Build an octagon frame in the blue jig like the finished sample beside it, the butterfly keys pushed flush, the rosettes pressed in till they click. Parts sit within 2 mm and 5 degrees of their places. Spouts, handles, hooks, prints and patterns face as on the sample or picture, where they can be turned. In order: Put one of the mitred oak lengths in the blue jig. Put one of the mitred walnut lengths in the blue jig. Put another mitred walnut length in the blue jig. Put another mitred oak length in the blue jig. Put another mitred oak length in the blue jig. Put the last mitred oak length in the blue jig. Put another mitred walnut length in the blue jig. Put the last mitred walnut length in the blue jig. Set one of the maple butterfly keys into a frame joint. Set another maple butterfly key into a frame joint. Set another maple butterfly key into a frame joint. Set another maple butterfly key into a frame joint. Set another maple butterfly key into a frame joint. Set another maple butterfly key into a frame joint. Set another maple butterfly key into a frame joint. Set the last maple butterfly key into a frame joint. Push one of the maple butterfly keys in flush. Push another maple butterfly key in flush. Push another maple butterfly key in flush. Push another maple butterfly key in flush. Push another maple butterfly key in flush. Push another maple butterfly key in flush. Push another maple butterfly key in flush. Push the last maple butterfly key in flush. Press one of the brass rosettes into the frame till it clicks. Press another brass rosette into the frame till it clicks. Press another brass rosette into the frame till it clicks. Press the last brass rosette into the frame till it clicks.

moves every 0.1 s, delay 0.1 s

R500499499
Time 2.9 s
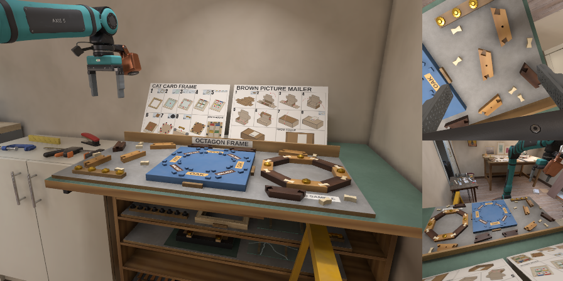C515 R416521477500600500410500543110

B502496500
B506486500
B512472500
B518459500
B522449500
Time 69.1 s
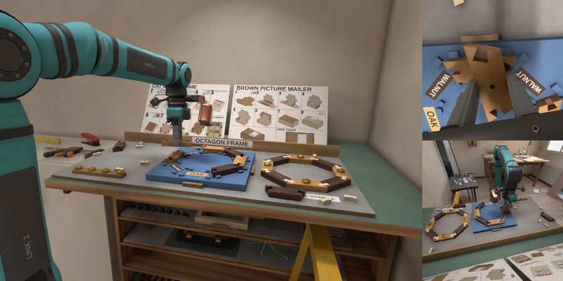C515 R476562472500600498509502600035

R527500438498507499500
R527502438498507499500
R525506441498507499500
R522511448499506500500
R517511462499505500500
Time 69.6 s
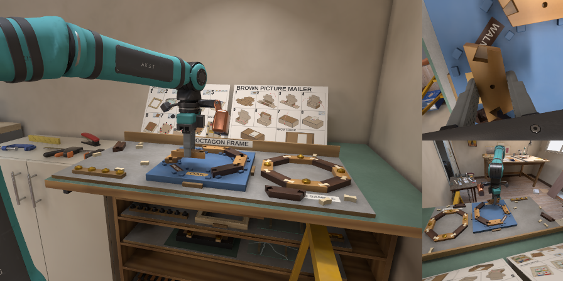C515 R488563445499600496520504598035

R511509477
R505505490
hold
hold
R499499499
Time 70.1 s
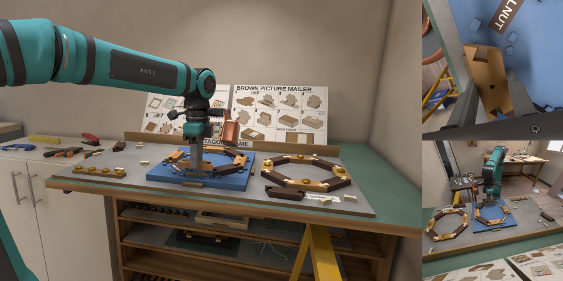C515 R493567435499600495524505597035

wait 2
R500502499
R500505500
R500508500
R499508501
R499507501
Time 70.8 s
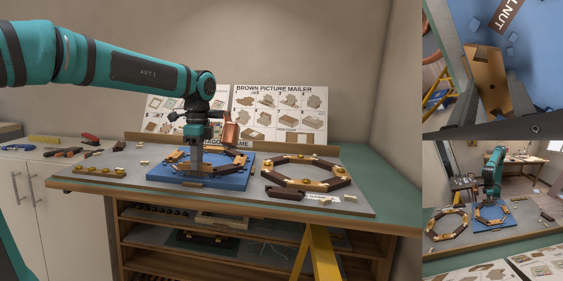C515 R494569435499600495524505597035

R500506502
R501503503
R501502503
R500501502502500499500
R499503500504500499500
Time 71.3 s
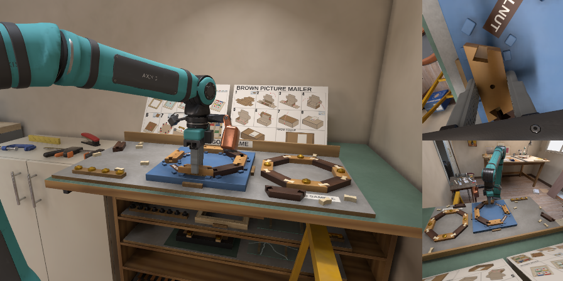C515 R494571436499600495524505597035

R499503499505500499500
R499503499504500499500
R499502499
hold
hold
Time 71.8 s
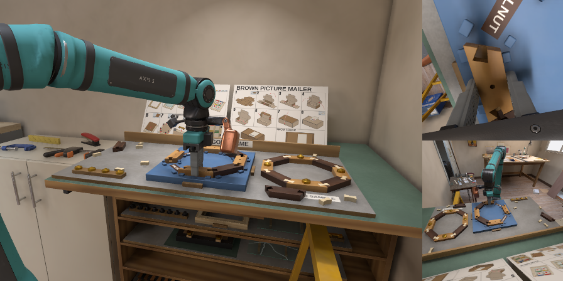C515 R494573436500600500524500597035

R500500499500500500510
R500500499500500500509
hold
R499496499
R500491499
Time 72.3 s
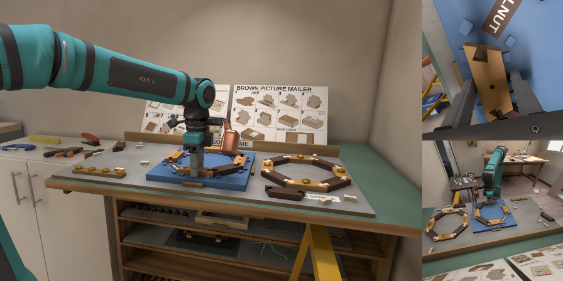C515 R494573436500600500524500597044

R502483498
R507478496500500500503
R520479490500501500500
R534485484
R547493479
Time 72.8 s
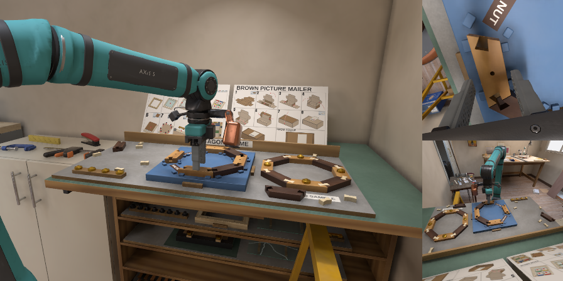C515 R496567435500600500524500597047

R554497476500501500500
R557499474500502499500
R558499473
R558499473500502499500
R559499473
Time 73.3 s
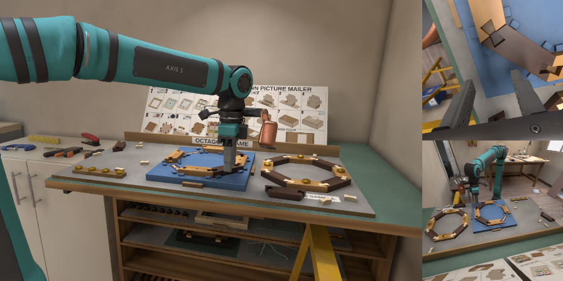C515 R520565426500600501527500596047

R559502474499502499500
R558505474
R551510477
R542513481500501499500
R526511487
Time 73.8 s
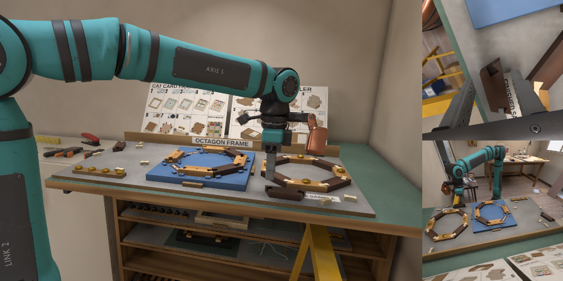C515 R546567415500600500529500596047

R513507493
R503502497
hold
hold
R499499500
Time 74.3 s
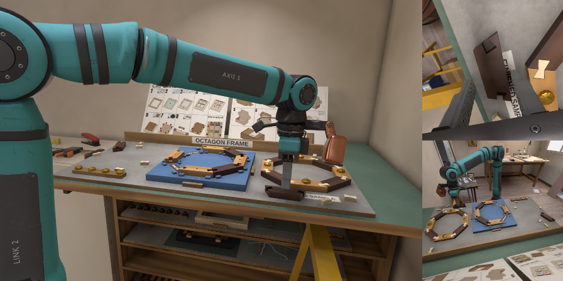C515 R553570412500600500529500596047

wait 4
R498498500
hold
hold
hold
R499506500
R499512500
R499517500500499501500
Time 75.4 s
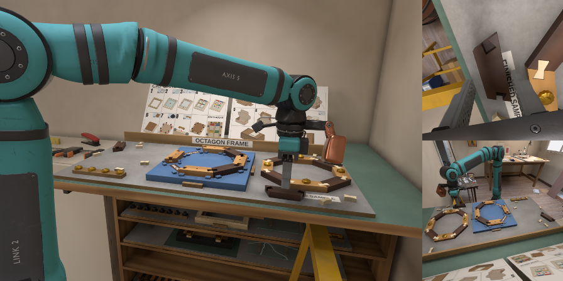C515 R553571412501600500529500596047

R499516500
R499513500500500500500
R498510500
hold
hold
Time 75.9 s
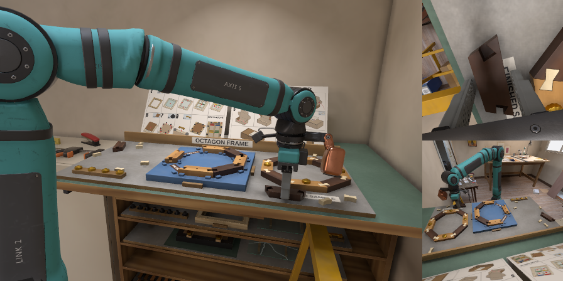C515 R553578412500600500529500596047

hold
R499499500500500500460
R499499500500500500460
R499499500500500500460
hold
